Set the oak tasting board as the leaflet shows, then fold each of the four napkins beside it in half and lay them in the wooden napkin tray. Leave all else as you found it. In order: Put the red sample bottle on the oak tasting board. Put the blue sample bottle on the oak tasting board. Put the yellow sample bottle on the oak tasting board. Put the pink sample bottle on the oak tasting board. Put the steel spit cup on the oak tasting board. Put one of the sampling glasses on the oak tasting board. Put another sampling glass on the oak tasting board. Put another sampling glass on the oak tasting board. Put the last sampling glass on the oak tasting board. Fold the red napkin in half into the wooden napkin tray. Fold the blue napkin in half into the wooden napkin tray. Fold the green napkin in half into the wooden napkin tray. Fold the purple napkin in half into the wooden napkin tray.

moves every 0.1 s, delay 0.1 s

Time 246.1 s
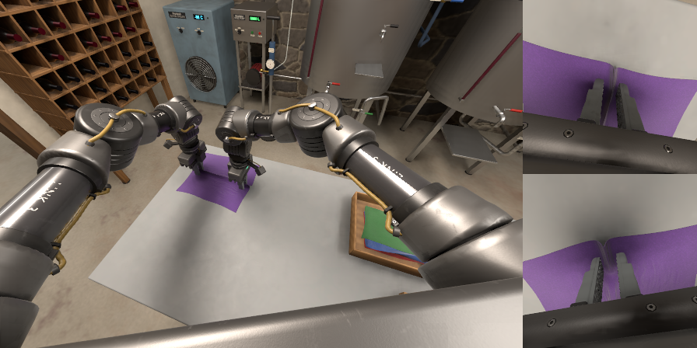C550 R481654363500600500466500406016e528561332 L434654381499600500534500594015e425561323

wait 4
L500504500
R500503500500500500494 L500504500500500500495
L500503500
R500503500500500500494
hold
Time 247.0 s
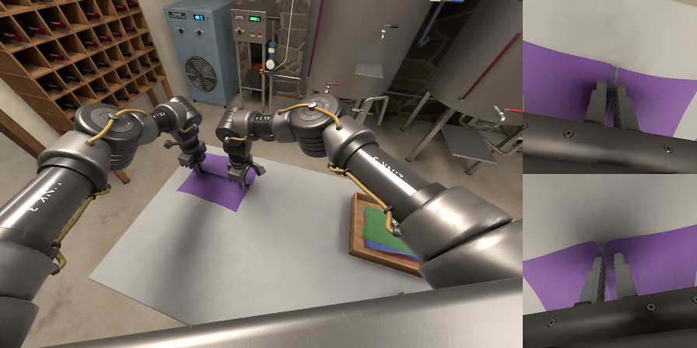C550 R480654363500600500466500406011e528561333 L434654381499600501534500594011e425561323

R500503501500500500497 L500504501499500500497
L500503501500500500497
L500503500500500500500
hold
L500504500500500500495
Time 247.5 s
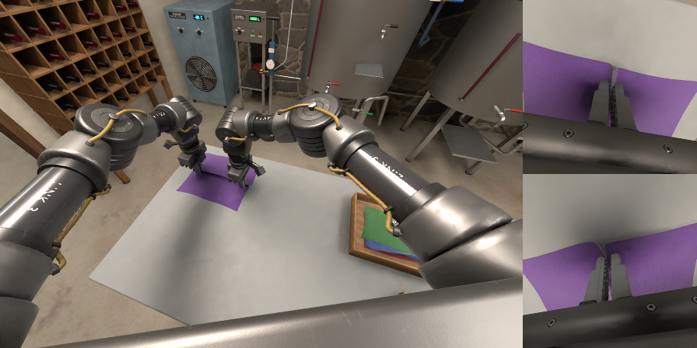C550 R480654363500600500466500406006e528561333 L434654381499600501534500594006e425561323

hold
hold
L499503500499500500500
hold
hold
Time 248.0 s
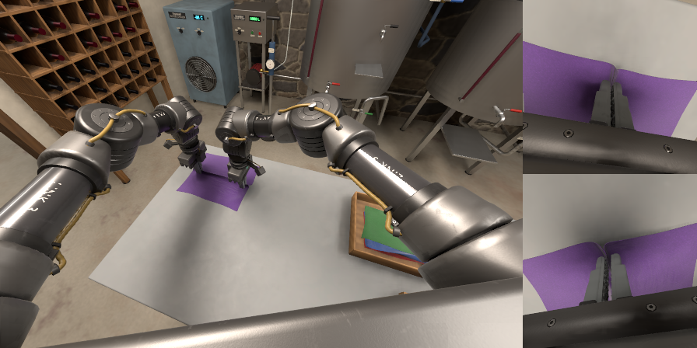C550 R480654363500600500466500406006e528561333 L434654381499600500534500594002e425561323

L500504500
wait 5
L499503500
hold
hold
L500504500
hold
hold
hold
hold
L499503500
hold
L499504500
hold
hold
L500503500
hold
L500504500
hold
hold
hold
hold
L499503500
hold
L499504500
hold
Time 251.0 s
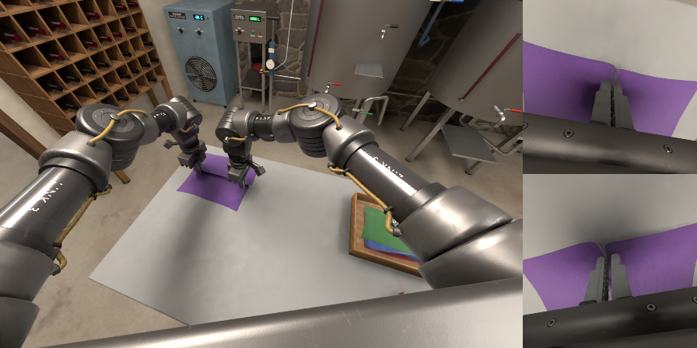C550 R480654363500600500466500406006e528561333 L434654381499600500534500594002e425561323

hold
hold
L500503500
hold
L500504500
hold
hold
hold
hold
L499503500
hold
L499504500
hold
hold
hold
L500503500
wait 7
R500501501
hold
R500501501500500500495
hold
hold
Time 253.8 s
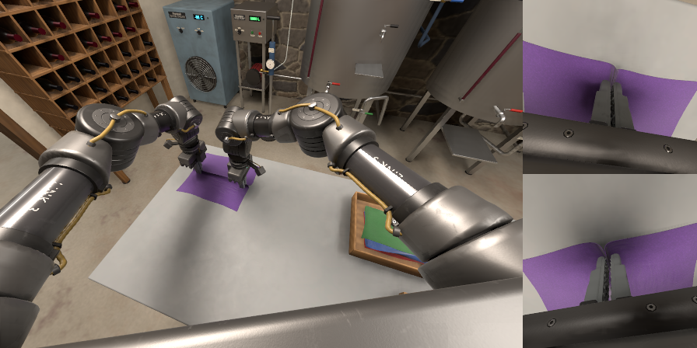C550 R480654363500600500466500406003e528560333 L434654381499600500534500594002e425561323

hold
hold
hold
R500500500500500500511
hold
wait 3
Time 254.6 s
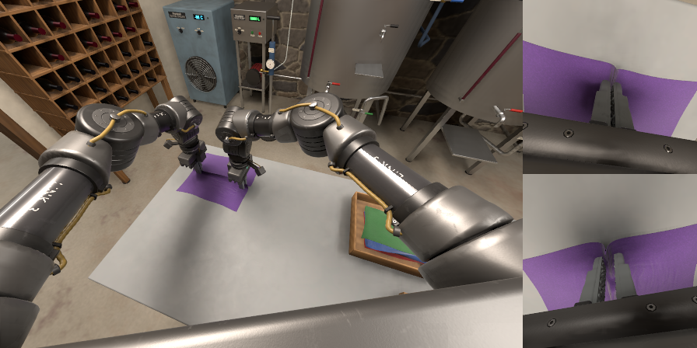C550 R480654363500600500466500406013e528560333 L434654380499600500534500594002e425561323

hold
R500501501500500500494
R500501501500500500494
R500501500500500500493
hold
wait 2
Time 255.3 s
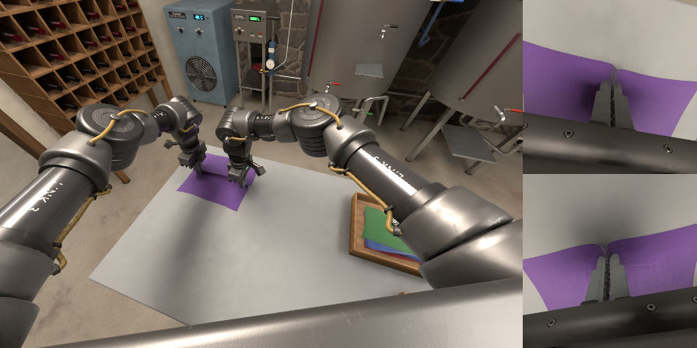C550 R480654363500600501466500406004e528560333 L434654380499600500534500594002e425561323

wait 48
R500501501 L500502500
L500501500
R500498501 L500498500
R500495501499501500500 L500495500
R500492500 L500492500500501500500
R500491500500501500495 L501491500
R500491499 L501491500
R500492500 L500492500500501499500
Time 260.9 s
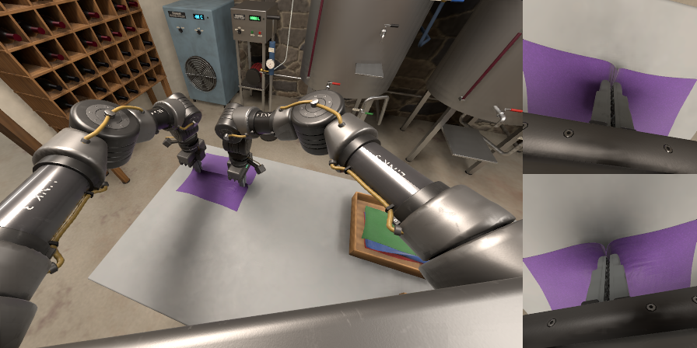C550 R481652362500600500465500406002e529559332 L434652380499600500535500594002e424559323

R500494500 L500494499
R500496501 L500496499
L500498499
R500499500500501500500
hold
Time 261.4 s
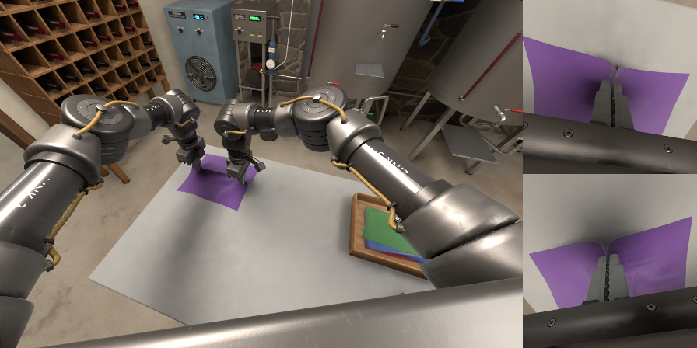C550 R481649363500600500465500406002e529557333 L434649380500600500536500593002e423557323

hold
hold
R500498500 L500498500
R500496499 L501495500
R500491499 L501491500
R500488499 L501487500
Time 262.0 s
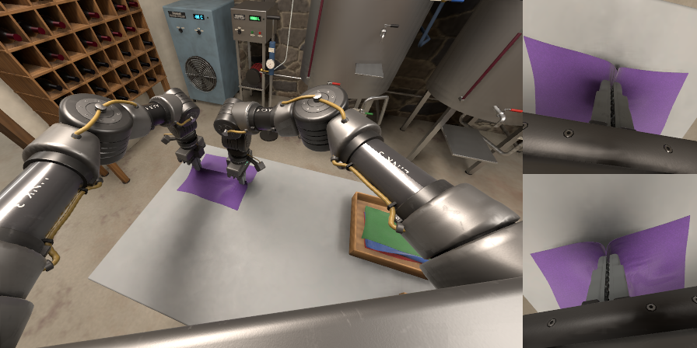C550 R480648362500600500464500407002e529556333 L434648380500600500536500593002e423555323

R500482500 L500482500
R500479500 L500479500
R500475500e502478501 L500475500
R500473499e502474500 L500474499
R500472499e501475499 L500472500
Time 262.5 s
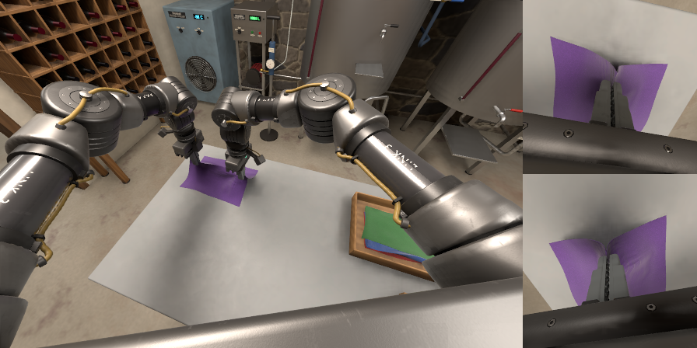C550 R480640362500600500464500407002e530550334 L434640380500600500536500593002e421550323

R500473499e502479499 L501472499
R502473499499499500500e504477499 L503473498500499500500
R506475500500498500500e506474499 L505475496499498500500
R512478500500496500500 L509478492499496500500
R518481499500493500500 L514480489500494500500
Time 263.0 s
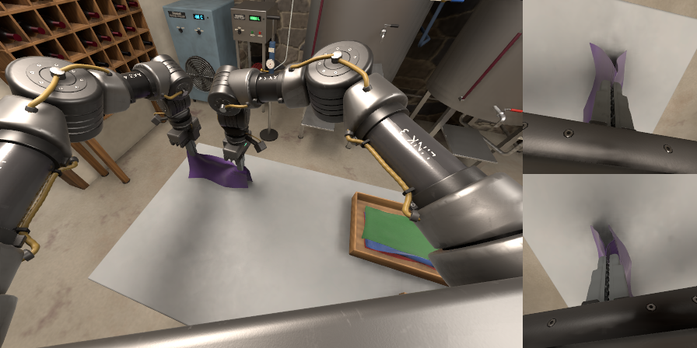C550 R481627362500600500465500406002e532538333 L435627380500600500535500594002e419541322

R524484499499491500500 L520484485500491500500e493482496
R530486499500489500500 L524487482500489500500e496481496
R534489499500488500500 L529489478500488500500e499480496
R537490499500486500500 L532490476500487500500e500486497
R537491499499486500500 L534490474500486500500e503488498
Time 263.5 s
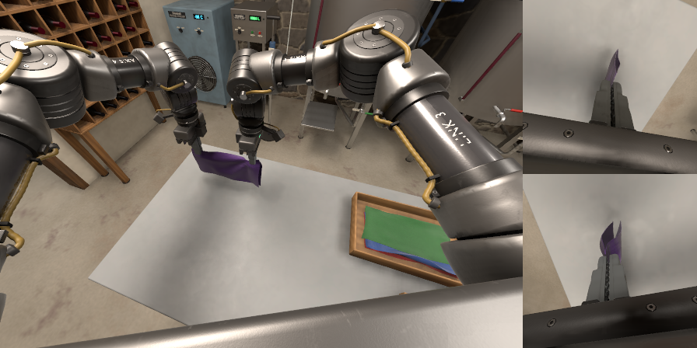C550 R493619362500600500480500402002e546530335 L445619372499600500520500598002e417532320

R536491499500486500500 L534491474499485500500e507488498
R535491499500486500500 L534491475499486500500e509488498
R535490499500486499500 L535491475500486500500e512487498
R535490500500486499500 L536491475500485500500e514487498
R534491499500486500500 L536491475500485500500e516489499
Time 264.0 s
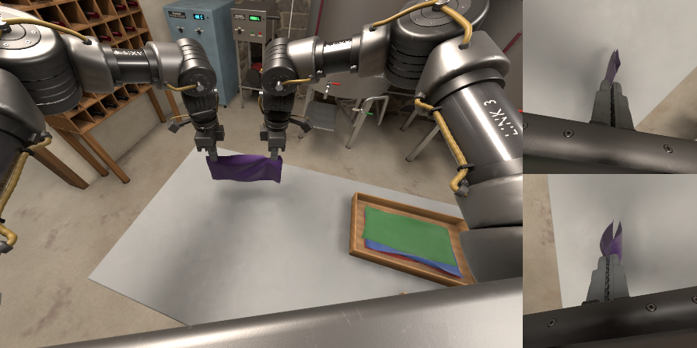C550 R511614362500600500504500400002e563524335 L462614360499600500497500600002e420526319

R533491499500486500500 L537491475499486499500e518491499
R533491499500485500500 L538491475500486499500e522488498
R532491499500486500500 L539491475500486500500e525490498
R531490499499486500500 L538491476500486500500e525494499
R529491499500487500500 L536492477499486500500e524497499
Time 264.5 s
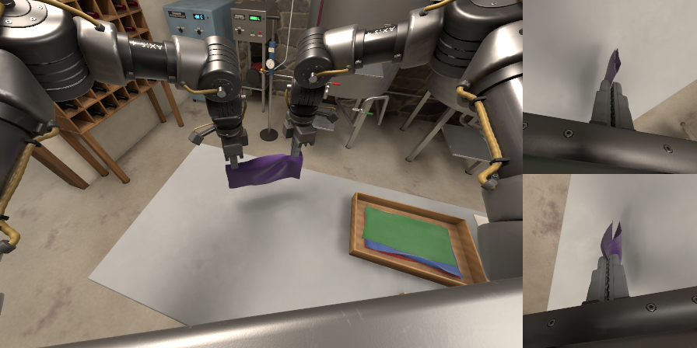C550 R527610361500600500528500404002e577519332 L480610348499600500472499596002e430520318

R526492499500488499500 L534492480500487499500e524493497
R522493499500490499500 L529493482500489500500e523489495
R517494499500492500500 L523494485500492500500e519491495
R512496499500494500500 L515496490500495500500e513495497
R507498499500496500500 L510498494500497499500
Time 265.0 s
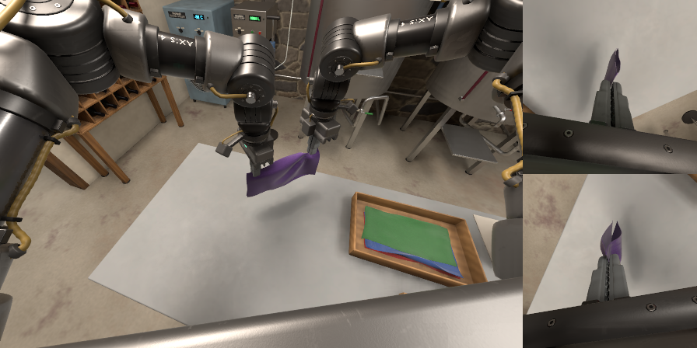C550 R539606361500600500545500411002e587515329 L495607338499600500454499589002e442517317

hold
R500500500 L501500500499499500500
hold
hold
L500500499
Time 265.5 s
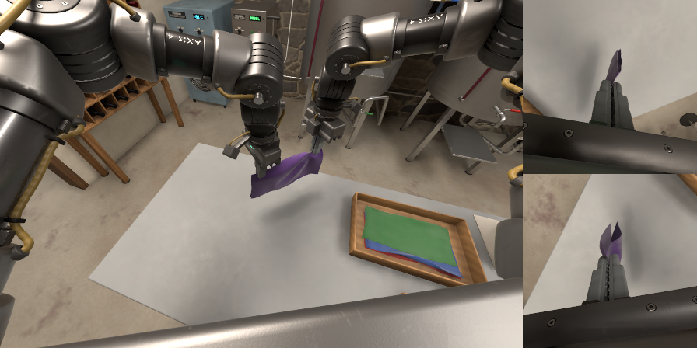C550 R541606361500600500549500413002e589515328 L498606337500600499451500587002e444517316

L500500499501500500500
hold
L499500500
B500500496
B500500488
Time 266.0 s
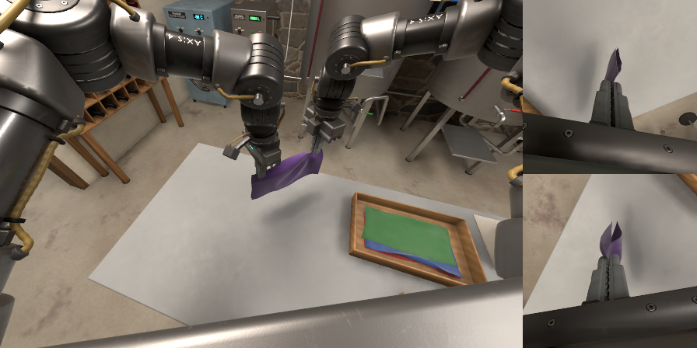C550 R541606361500600500548500413002e589515328 L498606337500600500451500587002e444517317

B500500476
R502500500 L502500500 B500500464
B500500453
R503500499 B500500443
B500500436
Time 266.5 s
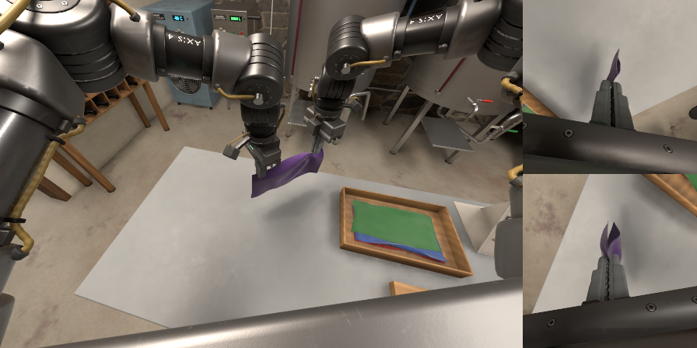C550 R541606361500600500548500413002e592515326 L498606337500600500451500587002e446517318

L501499499 B500500429
B500500423
B500500418
B500500417
R502500499 B500500417
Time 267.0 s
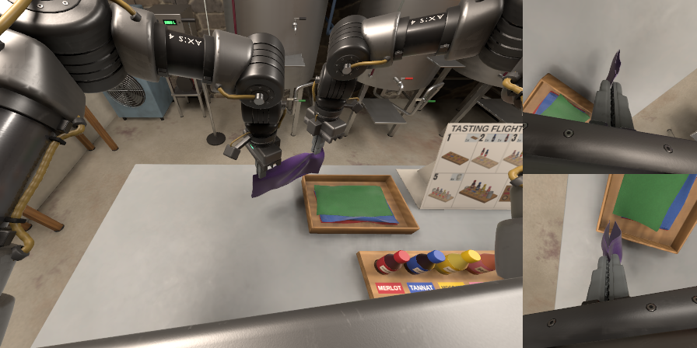C550 R541606361500600500549500413002e592515325 L499606337500600500451500587002e447517318

R501499499 B500500417
R500499499 B500500420
B500500425
B500500431
B500500439
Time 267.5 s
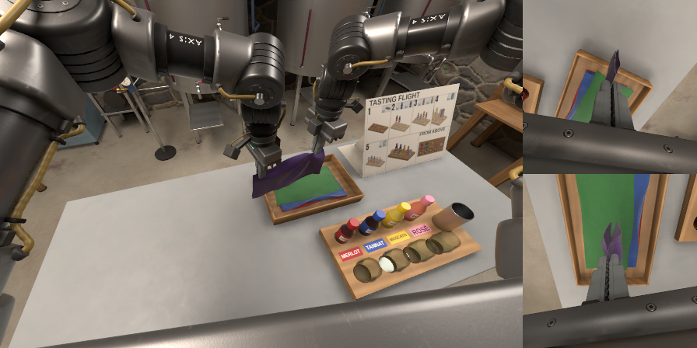C550 R541606361500600500549500413002e589515328 L499606337499600500451499587002e444517316

R498500500 B500500448
B500500457
B500500468
L498500500 B500500480
R498499500
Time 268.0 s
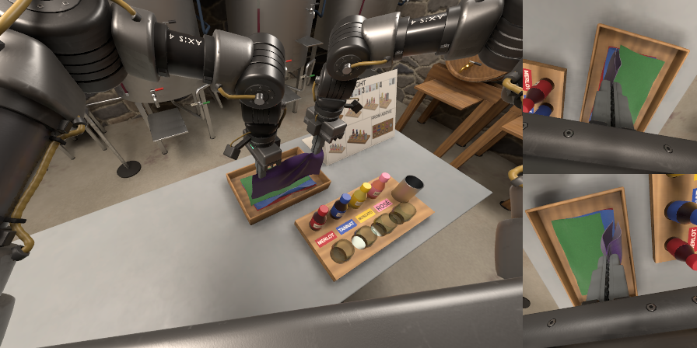C550 R541606361500600500549500413002e589515328 L498606337499600500451499587002e444517317

L497500500
hold
R499500500
hold
hold
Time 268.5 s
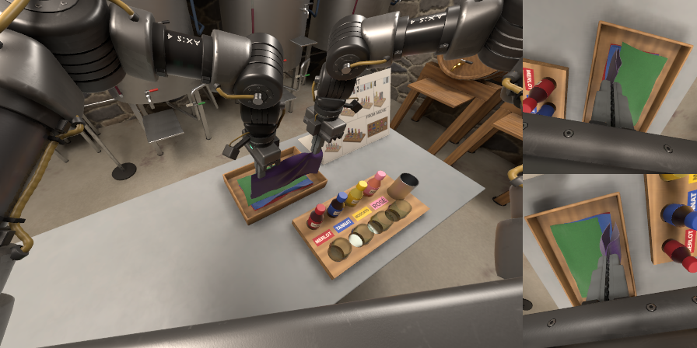C550 R541606361500600500549500413002e589515328 L498606337500600500451500587002e444517317

hold
hold
hold
hold
hold
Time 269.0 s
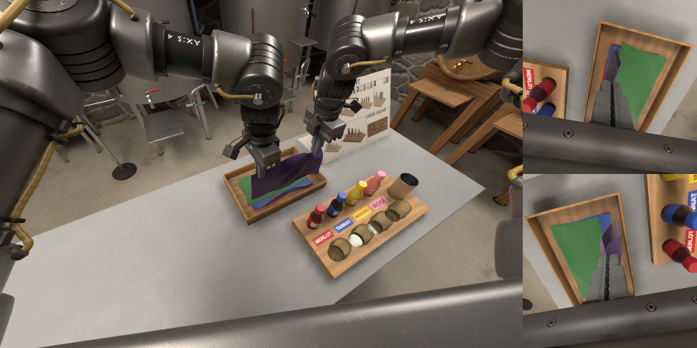C550 R541606361500600500549500413002e589515328 L498606337500600500451500587002e444517317

hold
hold
hold
hold
hold
